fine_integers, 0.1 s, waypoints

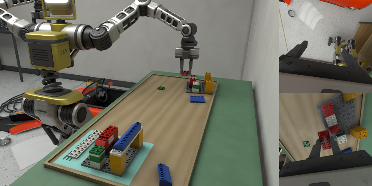R 219 -605 924, 0 0 -100, 2 -100 0, 31. L 288 364 1074, 0 0 -100, 0 -100 0, 110. Base. Camera -951 -834 1272, 86 36 -37, 38 -92 0
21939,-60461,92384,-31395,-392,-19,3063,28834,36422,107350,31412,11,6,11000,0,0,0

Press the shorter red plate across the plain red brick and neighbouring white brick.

27769,-62909,91163,-31241,-2781,-63,0,28843,36418,107349,31416,12,1,11000,30,-2,0
